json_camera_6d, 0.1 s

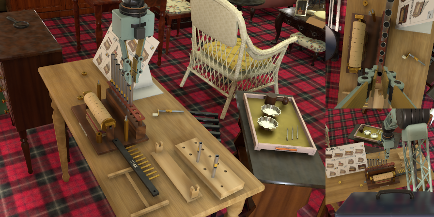R -111 -116 1260, -7 82 57, 87 -23 44, 12. Camera 1648, 7 -82 -57
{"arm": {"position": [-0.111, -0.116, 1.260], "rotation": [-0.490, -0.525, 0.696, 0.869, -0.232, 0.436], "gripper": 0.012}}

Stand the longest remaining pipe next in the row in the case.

{"arm": {"position": [-0.111, -0.114, 1.261], "rotation": [-0.490, -0.523, 0.697, 0.869, -0.233, 0.435], "gripper": 0.009}}
